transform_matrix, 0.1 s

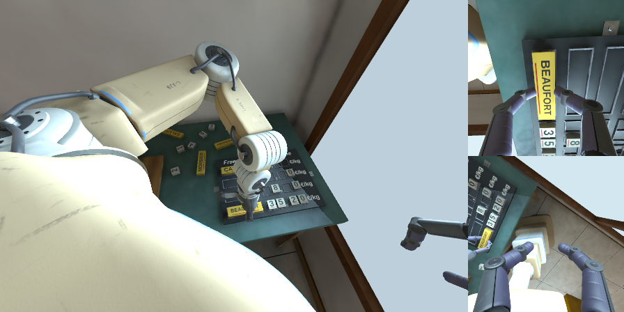R 293 -181 1134, 0 0 -100, -18 -98 0, 40, tips 0 -29 146, 0 28 147. L 243 138 891, -1 0 -100, 64 77 -1, 25, tips 0 20 145, 0 -21 146. Base. Head 40 52. Camera 75 48 1432, 47 39 -79, 64 -77 0
right matrix: 0.984 -0.178 0.004 0.293 -0.178 -0.984 0.000 -0.181 0.004 -0.001 -1.000 1.134; gripper: 0.040; thumb: 0.000 -0.029 0.146; index: 0.000 0.028 0.147
left matrix: -0.765 0.643 -0.005 0.243 0.644 0.765 -0.002 0.138 0.003 -0.005 -1.000 0.891; gripper: 0.025; thumb: 0.000 0.020 0.145; index: 0.000 -0.021 0.146
base: 0.000 0.000 0.000
head: 0.697 0.912

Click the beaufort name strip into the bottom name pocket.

right matrix: 0.984 -0.177 0.004 0.292 -0.177 -0.984 0.001 -0.182 0.004 -0.001 -1.000 1.134
left matrix: -0.765 0.644 -0.004 0.243 0.644 0.765 -0.003 0.138 0.002 -0.005 -1.000 0.879; gripper: 0.010; thumb: 0.000 -0.010 0.130; index: 0.000 0.025 0.116
